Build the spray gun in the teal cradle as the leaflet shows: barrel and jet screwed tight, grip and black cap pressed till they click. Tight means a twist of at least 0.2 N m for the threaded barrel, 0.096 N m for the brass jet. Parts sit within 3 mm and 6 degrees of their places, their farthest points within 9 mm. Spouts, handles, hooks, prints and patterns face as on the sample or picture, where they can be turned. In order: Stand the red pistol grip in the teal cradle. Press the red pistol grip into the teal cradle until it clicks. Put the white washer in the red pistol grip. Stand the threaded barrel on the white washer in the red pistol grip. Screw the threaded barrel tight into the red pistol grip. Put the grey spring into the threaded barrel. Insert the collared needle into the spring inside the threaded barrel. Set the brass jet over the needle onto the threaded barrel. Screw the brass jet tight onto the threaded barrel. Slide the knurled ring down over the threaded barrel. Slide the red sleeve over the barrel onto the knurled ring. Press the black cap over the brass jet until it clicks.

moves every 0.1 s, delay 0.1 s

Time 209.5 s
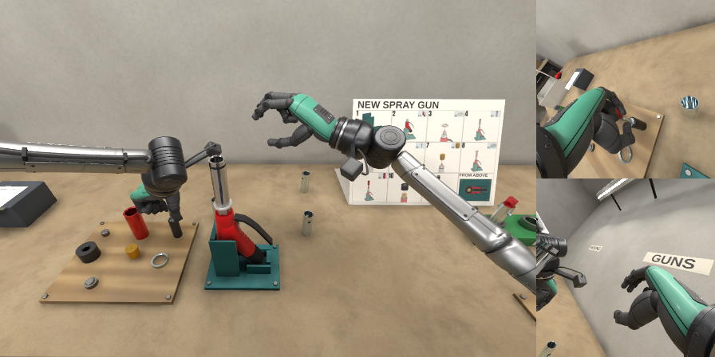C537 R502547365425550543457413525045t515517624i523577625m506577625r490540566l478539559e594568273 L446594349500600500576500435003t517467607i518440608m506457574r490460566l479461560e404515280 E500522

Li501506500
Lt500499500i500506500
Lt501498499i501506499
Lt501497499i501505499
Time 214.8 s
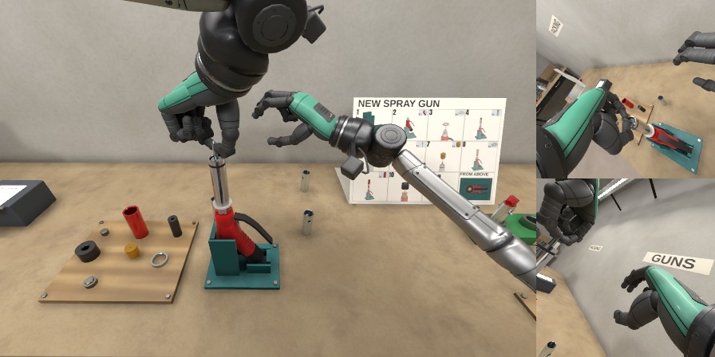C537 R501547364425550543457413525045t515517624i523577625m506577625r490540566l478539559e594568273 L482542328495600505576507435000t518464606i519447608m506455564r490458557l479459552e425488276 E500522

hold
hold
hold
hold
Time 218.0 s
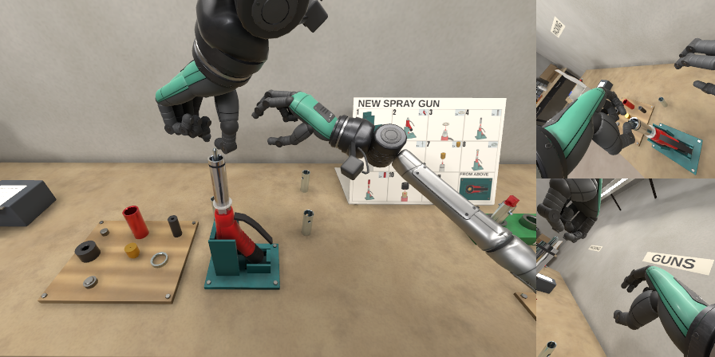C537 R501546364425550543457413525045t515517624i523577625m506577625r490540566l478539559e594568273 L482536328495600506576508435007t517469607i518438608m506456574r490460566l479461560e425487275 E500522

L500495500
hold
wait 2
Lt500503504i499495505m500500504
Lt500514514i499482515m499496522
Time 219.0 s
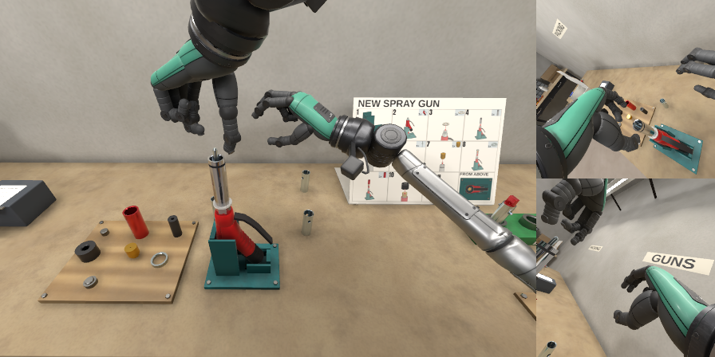C537 R501547364425550543457413525045t515517624i523577625m506577625r490540566l478539559e594568273 L482534328495600506576508435074t517501625i520401625m504422623r490460566l479461560e425487275 E500522

Lt498508498i503496499m502482500
hold
hold
hold
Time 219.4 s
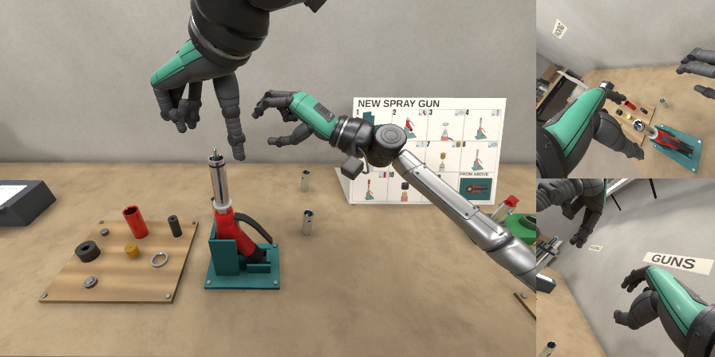C537 R501547364425550543457413525045t515517624i523577625m506577625r490540566l478539559e594568273 L482534328495600506576508435096t515512623i524398625m506394625r490460566l479461560e425487275 E500522

hold
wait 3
L497491500499499500500t500491502i500501500m500503500e500495496
L491484500499498499500t500485502i500507500m500509500
L476486502498493497500t500483502i500509500m500512500
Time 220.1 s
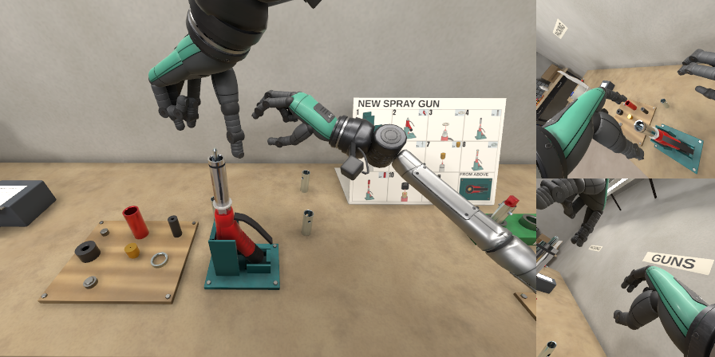C537 R501547364425550543457413525045t515517624i523577625m506577625r490540566l478539559e594568273 L480531328495600505577507436091t515506624i523401626m506397625r490460566l479461560e424485273 E500522

L462497503496488495500t500487500m500512500
L457514504497485495500t500490500i500508499m500512500
L460529504498485498500t500489500i500510500m500512500e478511497
L466539503499485500500t500488500i500511500m500512500e486505495
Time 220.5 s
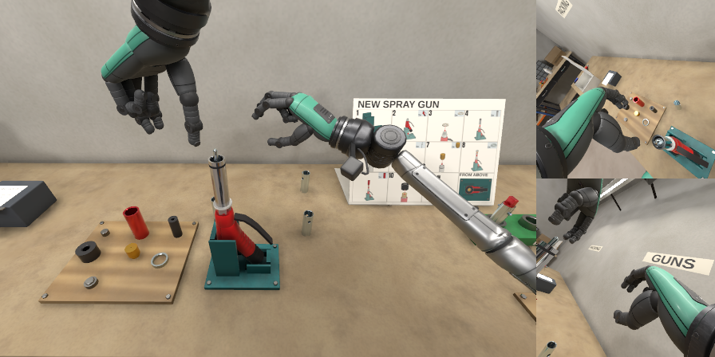C537 R502547364425550543456414525045t515517624i523577625m506577625r490540566l478539559e594568273 L463538330500600500589500454058t515488625i523414626m506415625r490460566l479461560e415490272 E500522

L470541502500485500500t500495500i500511500m500512500e489505497
L470542502500485500500t500498500i500510500m500505500e488511501
L469543503500485500500t500498500i500505500m500505500e488515504
L469543503500485500500i500503500
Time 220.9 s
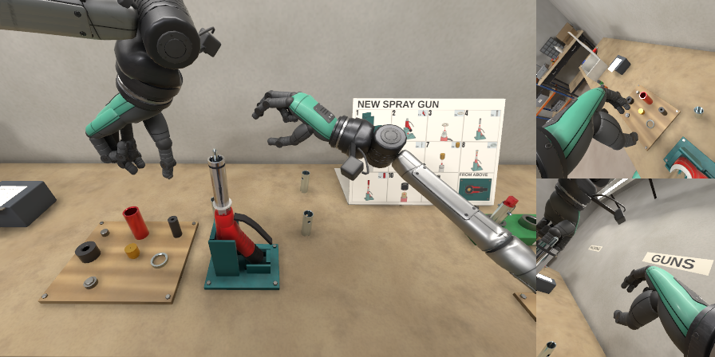C537 R502547364425550543457413525045t515517624i523577625m506577625r490540566l478539559e594568273 L452553331501600501596500472045t515484625i523425626m506423625r490460566l479461560e409493272 E500522

L470543502500485501500t500500499m500501500
L470542502500484501500t500496499i500504499m500503499r500500499l500500499
L470542502500484500500t500498500i500501500m500501500r500499500l501500500
L469542502500484500500r500500501
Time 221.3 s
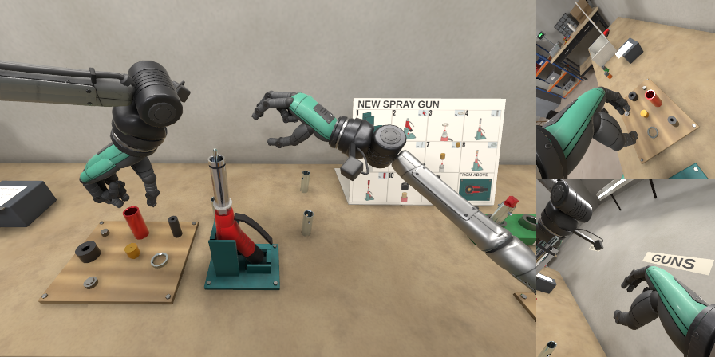C537 R501547364425550543457413525045t515517624i523577625m506577625r490540566l478539559e594568273 L438573332501600500600500497039t515480624i523427625m506426625r490460566l479461559e405502274 E500522

L470543502500484500500r500500501l500500501
L474543502500486500500
L480541502500489500500
L489533500500494501500
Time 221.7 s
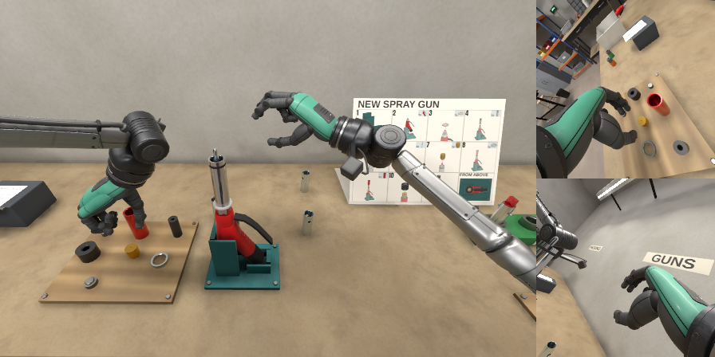C537 R502547364425550543456413525045t515517624i523577625m506577625r490540566l478539559e594568273 L429589333501600500599499514039t515480625i524426626m506426625r490460566l478461560e402511277 E500522

L496523500
L499511500
hold
hold
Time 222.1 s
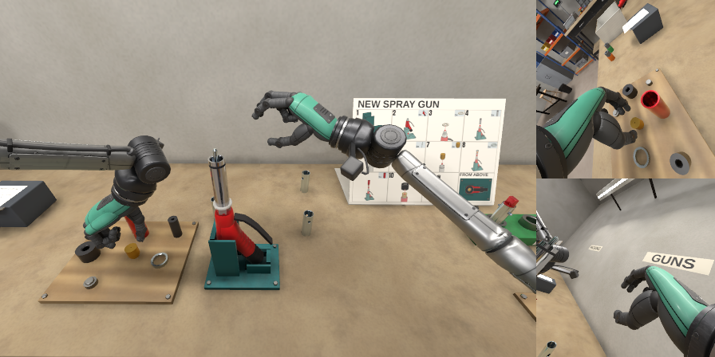C537 R502547364425550543457413525045t515517624i523577625m506577625r490540566l478539559e594568273 L427595333500600500599500516039t515480625i524426626m506426625r490460566l478461560e403514278 E500522

L500506500
L499513500
L499517500e499512503
L499517500e499513503
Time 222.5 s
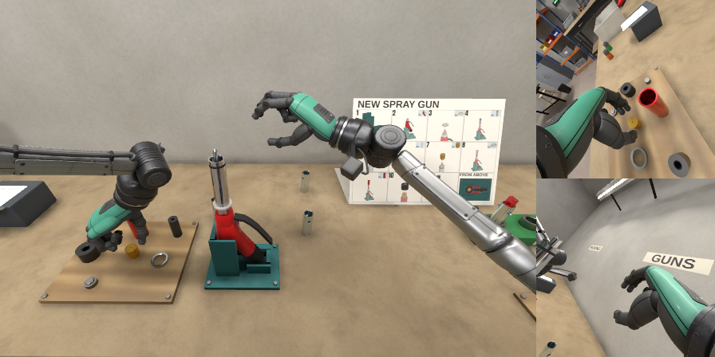C537 R501547364425550543457413525045t515517624i523577625m506577625r490540566l478539559e594568273 L427599333500600500599500516039t515480625i524426626m506426625r490460566l478461560e403516279 E500522

L500514500e500511503
L500510500
hold
L500502499
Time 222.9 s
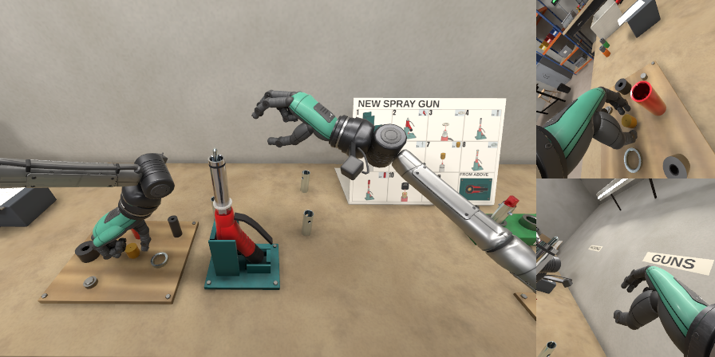C537 R502547364425550543457413525045t515517624i523577625m506577625r490540566l478539559e594568273 L427604333500600500599500516039t515480625i524426626m506426625r490460566l478461560e403520280 E500522

hold
Lt500495500i500506500m500505500
hold
Lt500495500i500506500m500505500
Lt500495500i500506500m500505500
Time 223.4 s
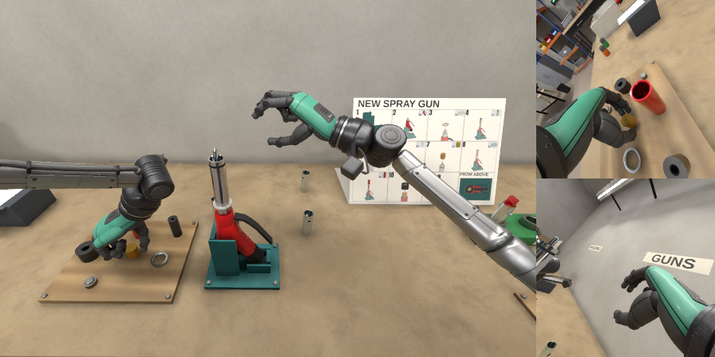C537 R501547364425550543457413525045t515517624i523577625m506577625r490540566l478539559e594568273 L427604333500600500599500516030t515476625i523432626m506430625r490460566l478461560e403520280 E500522

Lt500496500i500506500m500505500
Lt500495500i500506500m500505500
Lt500495500i500506500m500505500
Lt499500500i500502500m500505500
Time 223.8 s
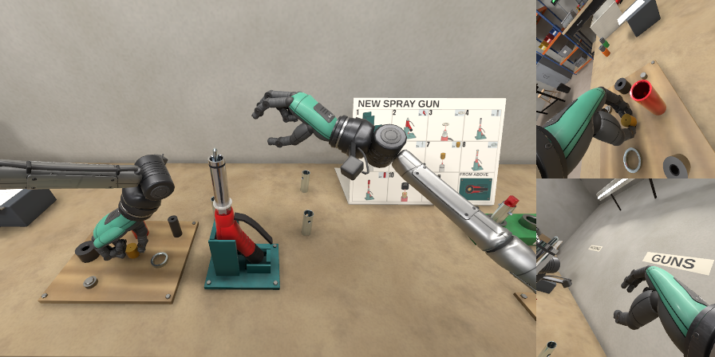C537 R501547364425550543457413525045t515517624i523577625m506577625r490540566l478539559e594568273 L427604333500600500599500516020t515472625i524438626m506437626r490460566l478461560e403520280 E500522

Li500501499m500505500
Lt500496499i500504499m500501499
Lt501490498i499506499m500501499r500500499l501500499
Lt501487497i499506499m500502498r500500497l501500497
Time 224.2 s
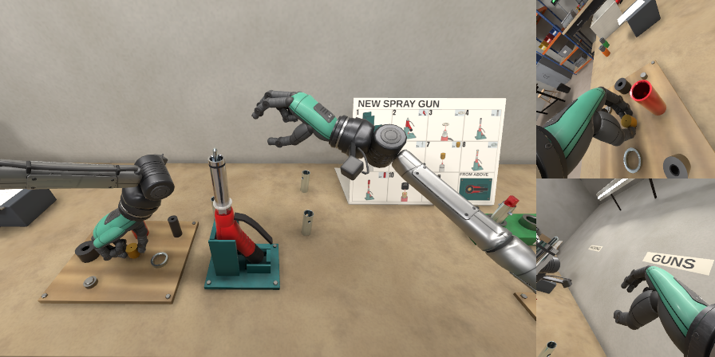C537 R501547364425550543457413525045t515517624i523577625m506577625r490540566l478539559e594568273 L427604333500600500599500516019t515472625i524439626m506438625r490460566l479461560e403520280 E500522

hold
Li499506498m500504498r500500497l501500497
Lr500500497l501500497
Lt502490498i499507498r500500497
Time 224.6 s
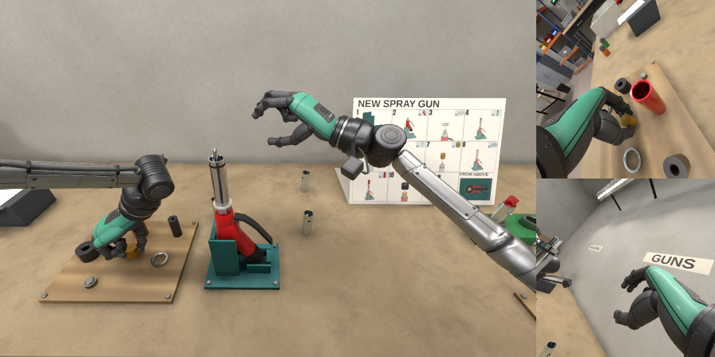C537 R501547364425550543457413525045t515517624i523577625m506577625r490540566l478539559e594568273 L427604333500600500599500516018t514471625i524439626m507438625r490460563l479461556e403520280 E500522

hold
L500496500r500500497l500500498
L500489500
L502478500500499500500
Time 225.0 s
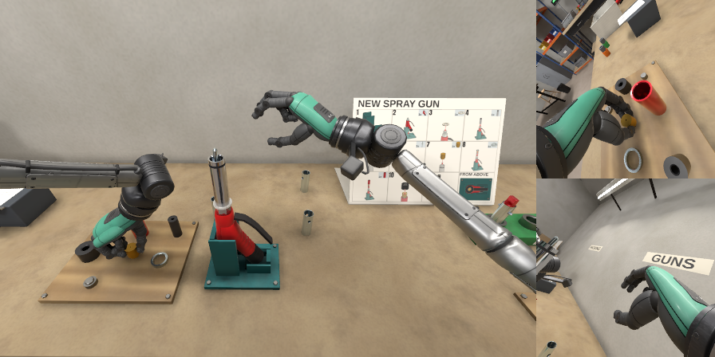C537 R501547364425550543457413525045t515517624i523577625m506577625r490540566l478539559e594568273 L427602333500600500599500516018t515471625i524439626m507438625r490460559l479461554e402519279 E500522

L505467499t502489497r500499498l500499498
L513458499500498500500t503488497e503481497
L522453498500498500500t503487496i498508497m499505498
L528452498500497500500t503486496r499499499l500499499
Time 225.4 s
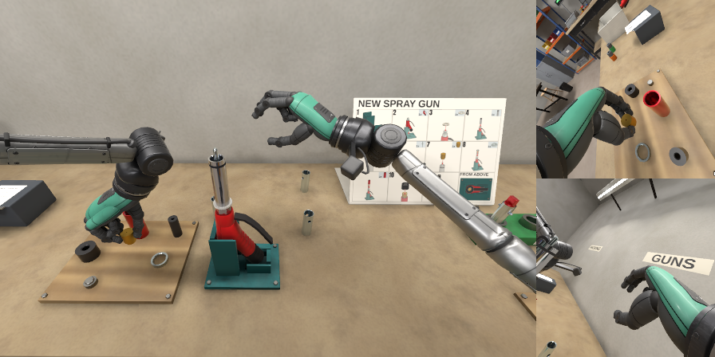C537 R501547364425550543457413525045t515517624i523577625m506577625r490540566l478539559e594568273 L432587333500600501598500518017t515471625i524439626m506438625r490459558l479460552e404512278 E500522

L530452497499496499500
L530452498499496499500e520476503
L530452498500497500500r500499499l500499500e528464500
L530451497500497500500e531461497
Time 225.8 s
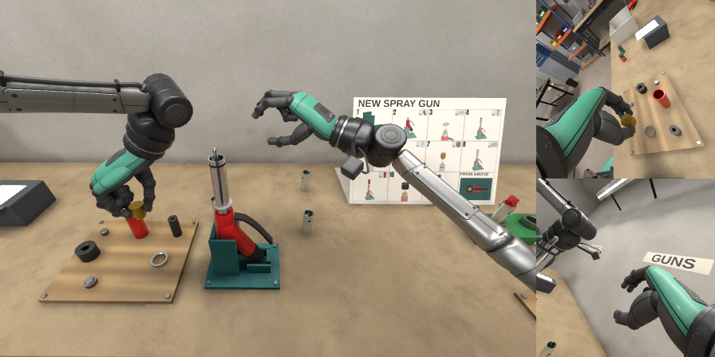C537 R501547364425550543456413525045t515517624i523577625m506577625r490540566l478539559e594568273 L444567332500600500597500523017t516471624i524439626m506438625r490459557l478459551e412502279 E500522

L530451497500497500500e531464494
L529452497500497500500t501487497r500499499e531470494
L529452497500497500500e533472493
L530452498500497499500e533475492
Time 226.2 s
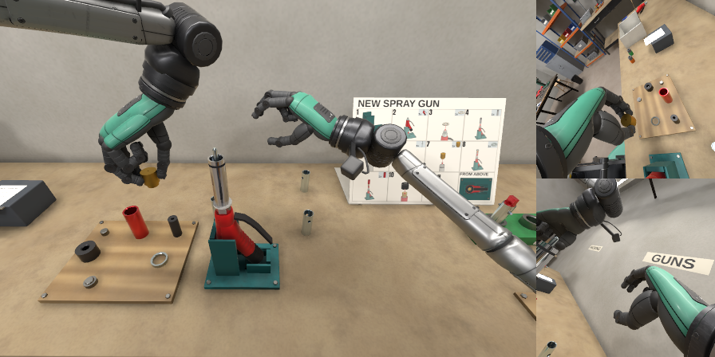C537 R501547364425550543457413525045t515517624i523577625m506577625r490540566l478539559e594568273 L456547330500600500596500528017t515471625i524439626m506438625r490458556l478459551e425488276 E500522

L530451497e539473488
L531454497500498500500e548472484
L535458496500497500500e558474480
L539471496e558484483
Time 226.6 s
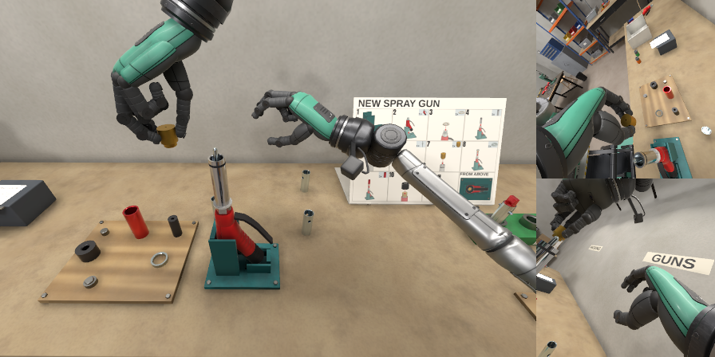C537 R501546364425550543457413525045t515517624i523577625m506577625r490540566l478539559e594568273 L470528329500600500595500531017t515471625i524439626m506438625r490457556l478459551e444477270 E500522

L541490496501499500500e548496491
L532506498500499500500
L518516499
L506516500e497506508
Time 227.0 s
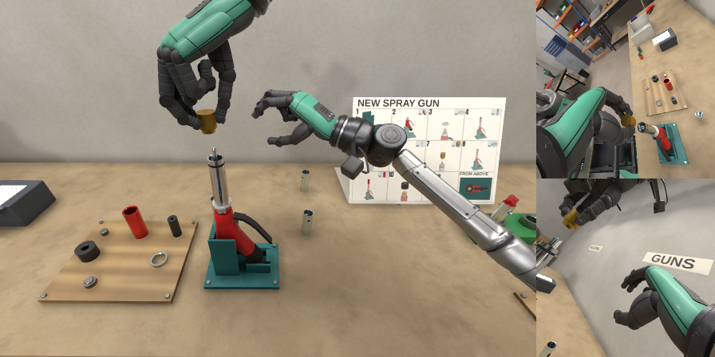C537 R501546364425550543457413525045t515517624i523577625m506577625r490540566l478539559e594568273 L482528328500600500594500533017t515471625i524439626m506438625r490457556l478459551e458477268 E500522

L501509499
L499501499
hold
hold
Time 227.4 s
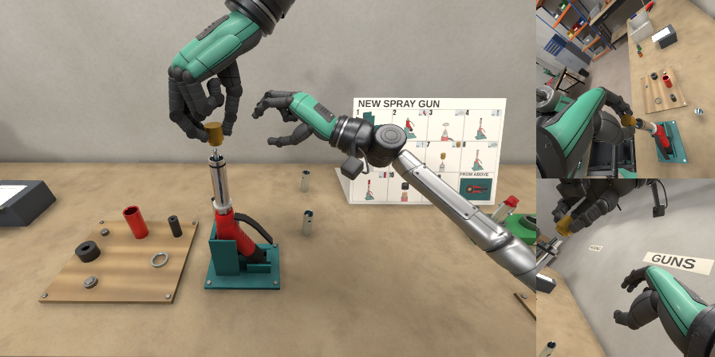C537 R501547364425550543457413525045t515517624i523577625m506577625r490540566l478539559e594568273 L483531328500600500594500533017t515471625i524439626m506438625r490457556l478459551e456478270 E500522

L499501500502500500500
L497503500503500501500e494499500
L498505499e492502503
L499508499e493504506
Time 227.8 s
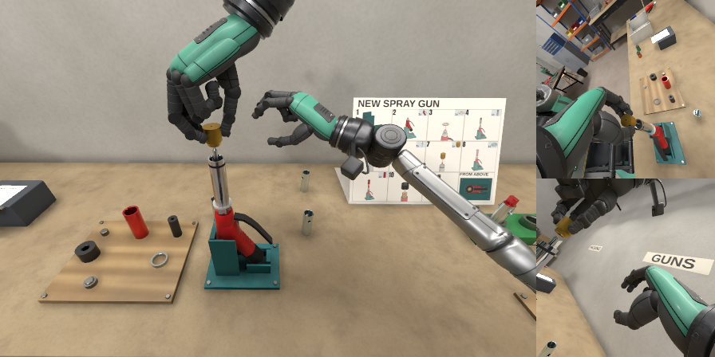C537 R501546364425550543457413525045t515517624i523577625m506577625r490540566l478539559e594568273 L482532328499600503594500533017t515471625i524439626m506438625r490457556l478459551e455478270 E500522

L500510500e494504506
L500510500e494504506
L500510500e494505506
L500509499e494505506
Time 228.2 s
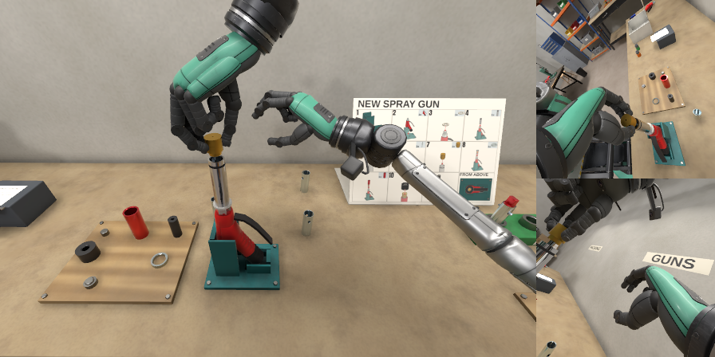C537 R502547364425550543457413525045t515517624i523577625m506577625r490540566l478539559e594568273 L482537328499600503594500533017t515471625i524439626m506438625r490457556l478459551e452480273 E500522

L500505500
hold
Lt501486496m500503499
hold
L500500499500502500500t502485495i499509497m500504499
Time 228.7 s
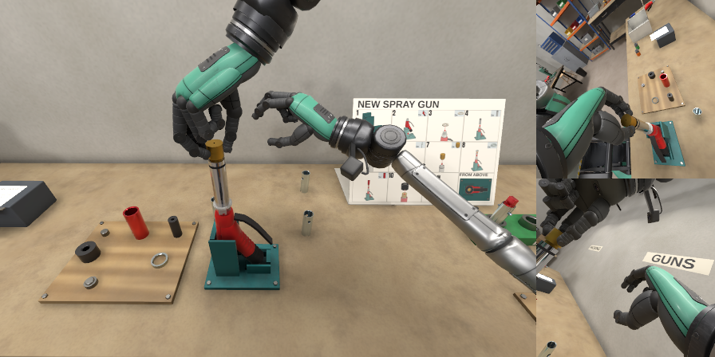C537 R501547364425550543457413525045t515517624i523577625m506577625r490540566l478539559e594568273 L482538328499600503594500533017t515471625i524439626m506439625r490457556l478459551e451481274 E500522

L500500499500513500500t502484495i498510497e488501501
L499500500500527500500m500505499
L499500500500540500500e469496495
L499500500500550500500
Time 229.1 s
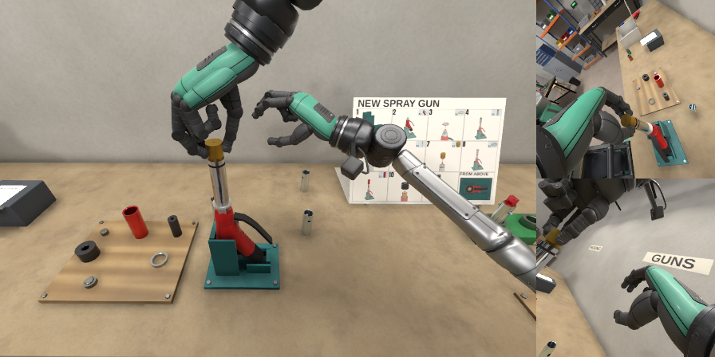C537 R501547364425550543457413525045t515517624i523577625m506577625r490540566l478539559e594568273 L482538328500600502600500508017t515471624i524439626m506439625r490457556l478459551e444480272 E500522

L499500501500554499500
L499500501500555500500
L498500501501555500500e444514494
L498500501501555500500
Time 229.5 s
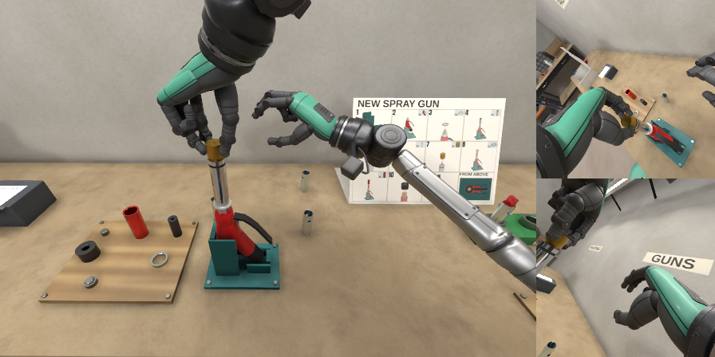C537 R501546364425550543457413525045t515517624i523577625m506577625r490540566l478539559e594568274 L482538328501600502577500436017t515471624i523439626m506439625r490457556l478459551e424481269 E500522

L498500502500555499500
L498500502500555500500e451526489
L498501502500555500500
L498501502500555500500t499483495i499509497m500503498
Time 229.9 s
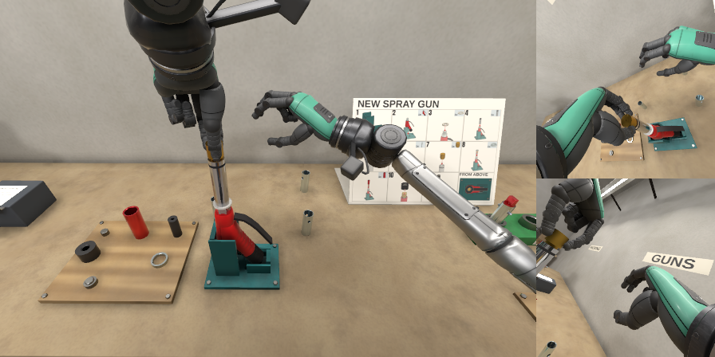C537 R501547364425550543457413525045t515517624i523577625m506577625r490540566l478539559e594568274 L483538328502600500508500400017t516472625i523439626m506440625r490457556l478459551e404492266 E500522

L498501502500555499500e470533496
L498501502500555499500
L498502502500555500500
L498502503499555500500
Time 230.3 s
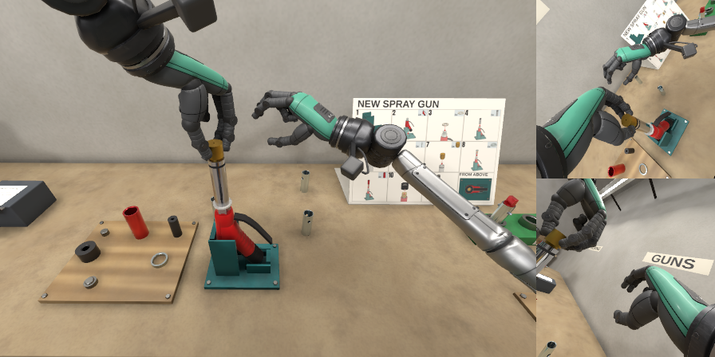C537 R501547364425550543457413525045t515517624i523577625m506577625r490540566l478539559e594568274 L483538328501600499434500424017t516471624i524439626m506439625r490457556l478459551e395505267 E500522

L498502503499555500500e511521523
L499502502498556499500i498512497
L500503502498556499500e529512530
L500503502498556500500
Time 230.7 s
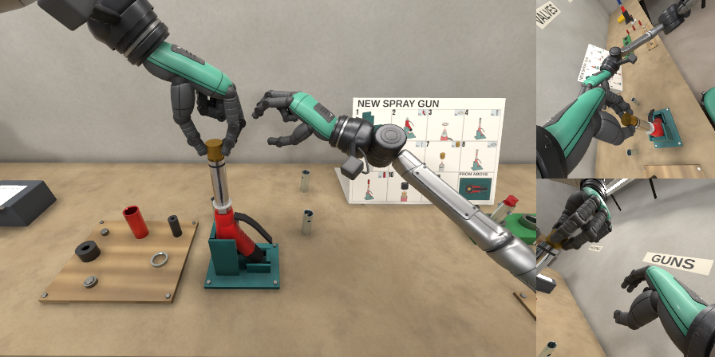C537 R501546364425550543457413525045t515517624i523577625m506577625r490540566l478539559e594568274 L483537328500600498400500503016t516469624i525438627m506438625r490457556l478459551e402512277 E500522

L500503501499556500500
L500503500499554500500e547505529
L500503500499547501500e543496519
L500502500499537501500t500486496i497512495m500506498
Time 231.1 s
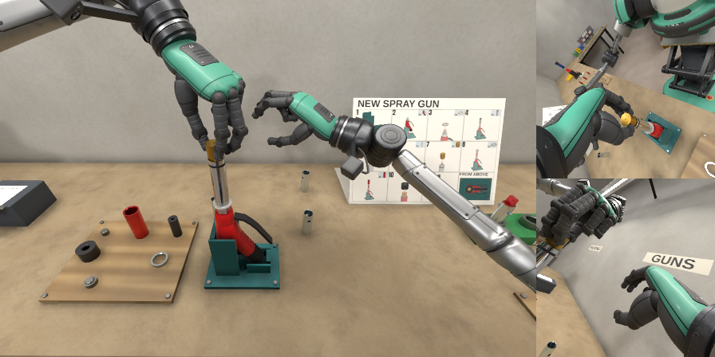C537 R501546364425550543457413525045t515517624i523577625m506577625r490540566l478539559e594568273 L483537328499600499424500565016t514469624i525438627m506438625r490457556l478459551e419513287 E500522

L500502500499521501500
L500503500499508501500
L500502501
Lt503486496
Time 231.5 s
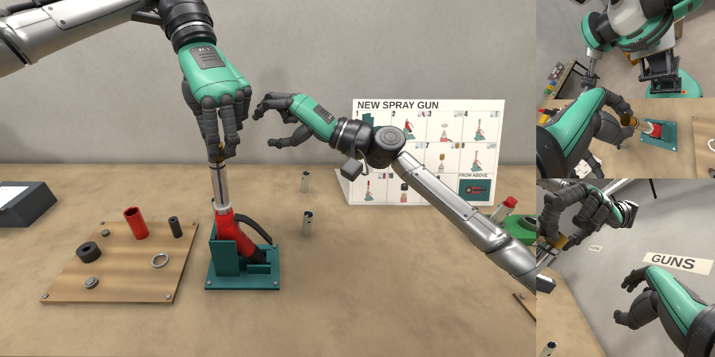C537 R502547365425550543457413525045t515517624i523577625m506577625r490540566l478539559e594568274 L483538329499600500444499583016t513470624i525439626m506438625r490457556l478459551e425513290 E500522

Lt502489498i498509498m500505499
Lt501496499i499503499m500502499
Lt499500500i500499500m500499500
Lt500501500m500499500
Lt500502500i500499500m500498500
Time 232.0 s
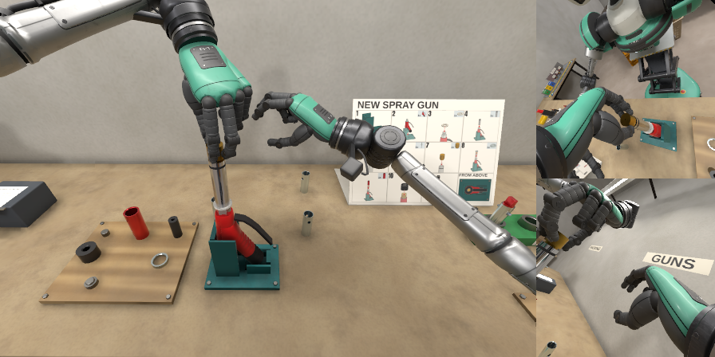C537 R501547365425550543457413525045t515517624i523577625m506577625r490540566l478539559e594568274 L483538329498600500444499583019t513471624i525437626m506436625r490457556l478459551e425513289 E500522

Lt500503500i500498500m500498500
Lt500506500i499493500m500494500r500501501l500501501
Lt501504500i499492499m500494500r500503503l500501504
Li499495499m500496500r500502506l500501503
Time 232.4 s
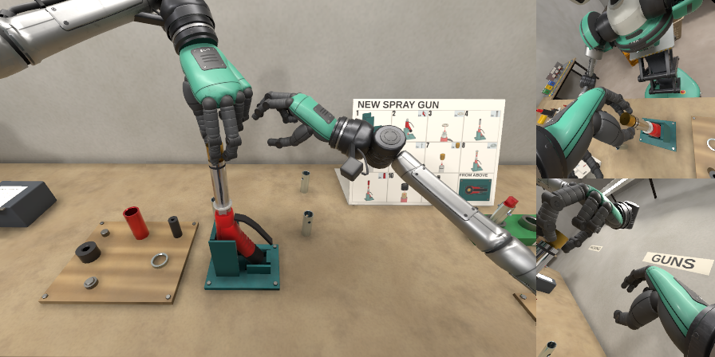C537 R501547365425550543457413525045t515517624i523577625m506577625r490540566l478539559e594568273 L483539329498600499444500583030t514476624i525431626m506431625r490459557l478459552e425513289 E500522

Lr500501504l501501506
L500499499500498500500i499501500r500500503l501501504
L499500500501488499500r500500502l501501504
L499500500502475498500t501500500r500500502e471500489
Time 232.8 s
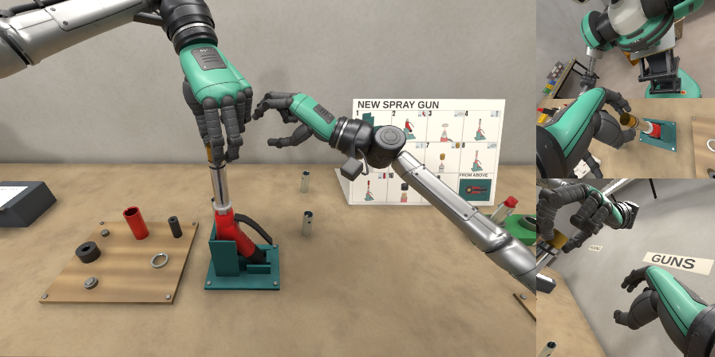C537 R501547364425550543457413525045t515517624i523577625m506577625r490540566l478539559e594568273 L483539329499600500435499576031t514476624i524430625m506430625r490460562l479461558e423513289 E500522

L498499500501461498500r500500502
L498499500501452499500r500500502l500500501e455496475
L499498500501448499500r500500502
L500498498500447499500r500500502
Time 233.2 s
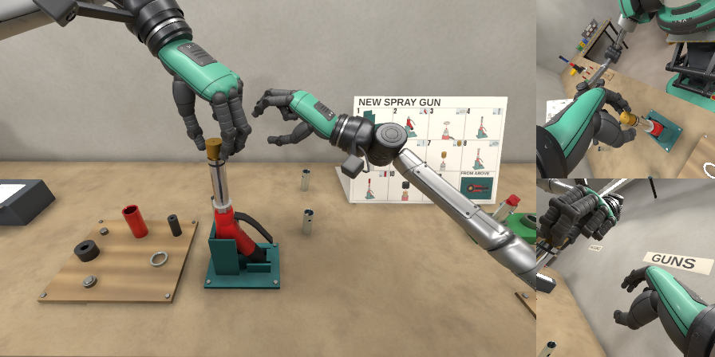C537 R502546364425550543457413525045t515517624i523577625m506577625r490540566l478539559e594568273 L483538329499600501404499527031t515476624i523430625m506430625r490460565l479461559e406512279 E500522

L500499499500447499500e467490468
L500499500500447499500
L500499500500447500500
L500498499501447500500e493476478
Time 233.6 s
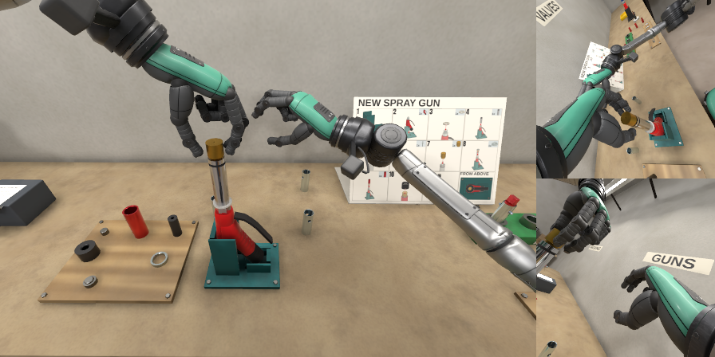C537 R501546364425550543457413525045t515517624i523577625m506577625r490540566l478539559e594568273 L483538328499600499411499454031t515476624i523430625m506430625r490460566l479461559e396506268 E500522

L501498498501447500500
L501498498501447499500
L501499499500447499500e521468496
L501499501500447500500e528472505
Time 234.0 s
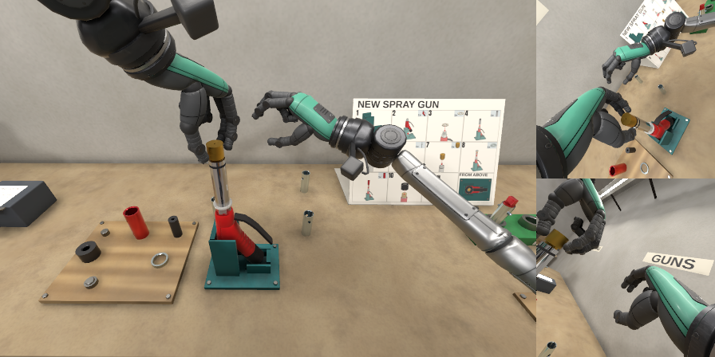C537 R502547364425550543457413525045t515517624i523577625m506577625r490540566l478539559e594568274 L483538328501600500467500406031t515476624i523430625m506430625r490460566l479461559e399495264 E500522

L501499500500447501500
L501500500500447500500
L501499499500447500500e544484518
L501499499499446501500
